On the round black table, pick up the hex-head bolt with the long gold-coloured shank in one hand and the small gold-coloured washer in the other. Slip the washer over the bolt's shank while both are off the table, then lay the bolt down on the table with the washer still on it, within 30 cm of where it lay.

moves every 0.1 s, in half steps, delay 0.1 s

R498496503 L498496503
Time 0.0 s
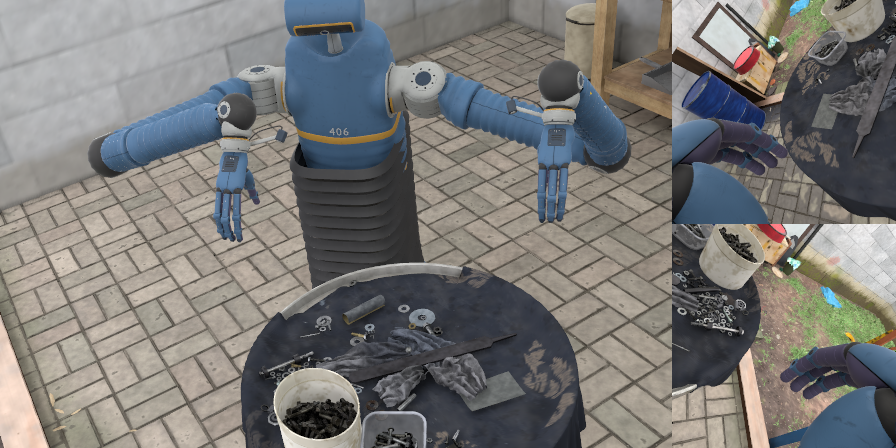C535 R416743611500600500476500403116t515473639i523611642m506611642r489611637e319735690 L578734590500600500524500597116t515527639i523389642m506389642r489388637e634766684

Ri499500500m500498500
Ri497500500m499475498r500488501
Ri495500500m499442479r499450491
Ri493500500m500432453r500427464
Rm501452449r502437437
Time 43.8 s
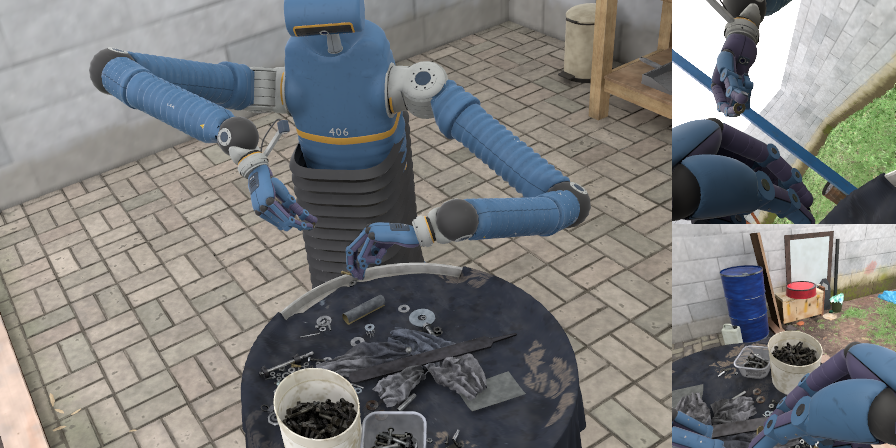C535 R454728579569571486477503403000t516529644i515551643m507536577r491533564e335682698 L477759576434573483575566496000t514468644i524453642m506454642r491465560e605788660

L501470524504482531500
L500472526503484533500e518534535
L499472525503484530500e515532533
L500474523502484527500e511532528
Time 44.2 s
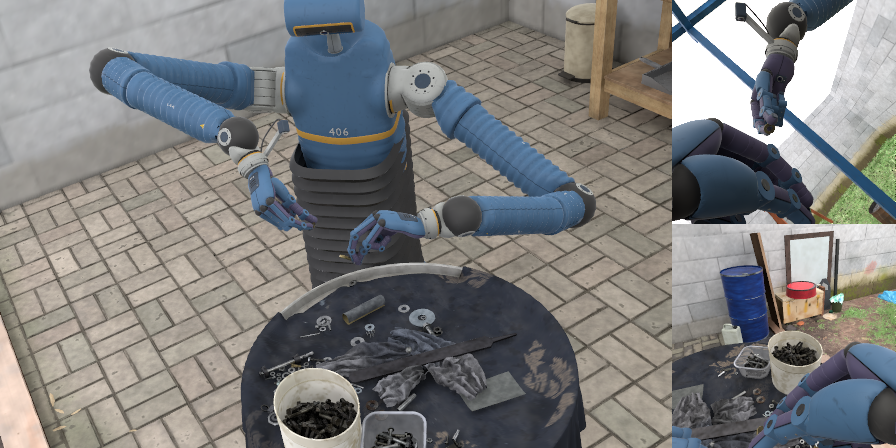C535 R454728579569571486477503403000t516529644i515551643m507536577r491533564e335682698 L477753581422557475557582507000t514468644i524453642m506454642r491465560e611794668

R501500503 L499476521503486525500e507530523
R516514508 L499482516502490520500e501526517
R532522513 L498486511500494514500
R535528515 L497492508
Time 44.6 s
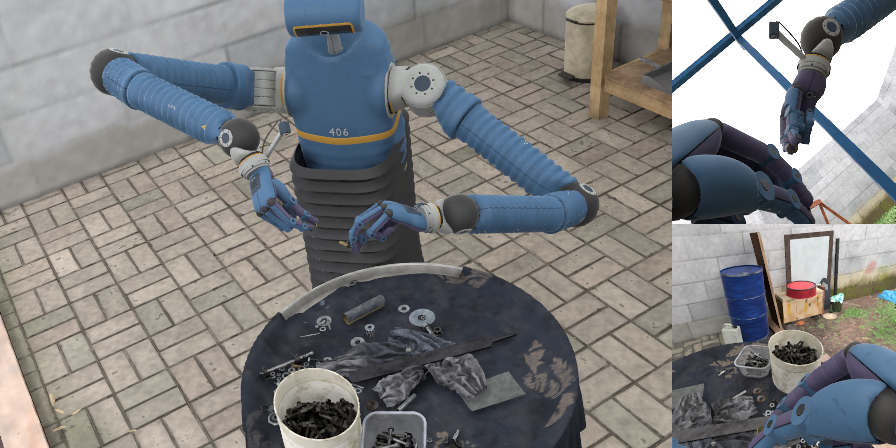C535 R455729580569571486477503403000t516529644i515551643m507536577r491533564e336682697 L477747584416543468541590514000t514468644i524453642m506454642r491465560e614798673

R529526514
R515514510
hold
hold
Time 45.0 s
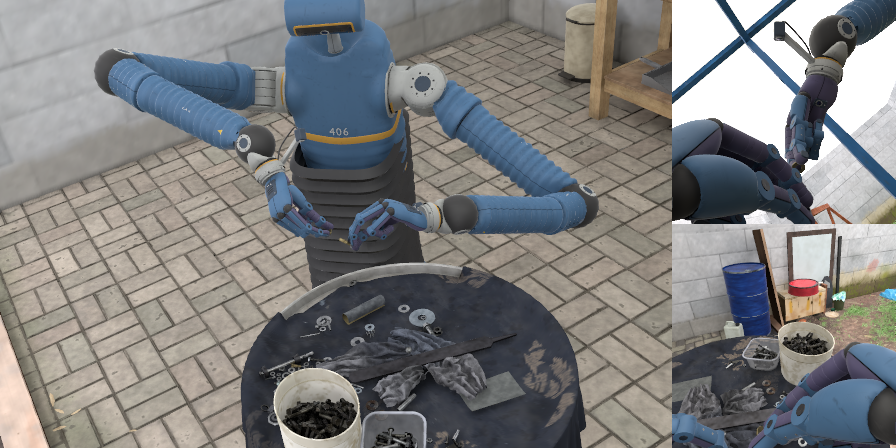C535 R462735582569571486477503403000t516529644i515551643m507536577r491533564e339682695 L477747584415540467538591515000t514468644i524453642m506454642r491465560e614799674

hold
R501498503499502497500
R504502505498504496500
R503506507496504495500e508500495 Lt502494500
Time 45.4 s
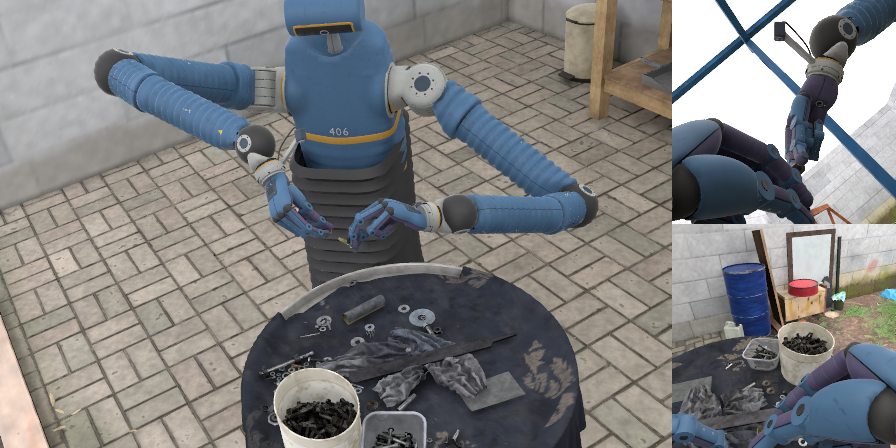C535 R462735582569571485476503403000t516529644i515551643m507536577r491533564e339682695 L477747585415541467538591514000t514468644i524453642m506454642r491465560e614799674

R503504507496504495500
R503504507496506495500
R503504507496506495500
R505508508497504498500
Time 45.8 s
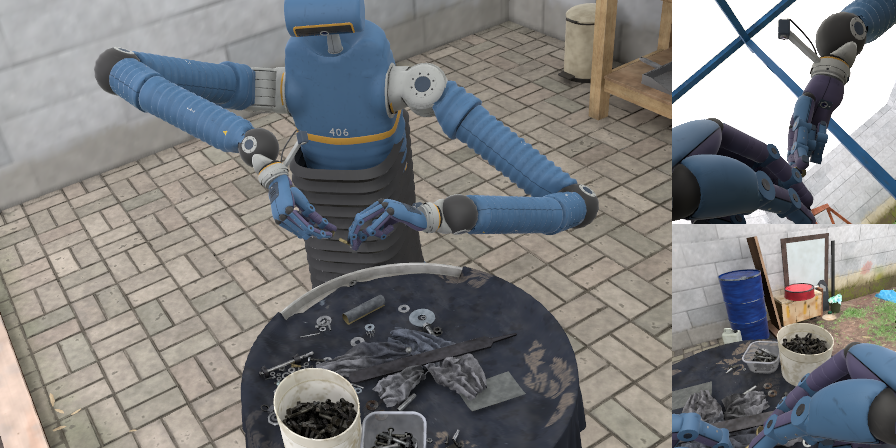C535 R463736582571568481473501404000t516529644i515551643m507536577r491533564e339681695 L477747585415541467538591515000t515468644i524453642m506454642r491465560e614799674

R506508509497504498500
R507508507498504496500
R508508505
hold
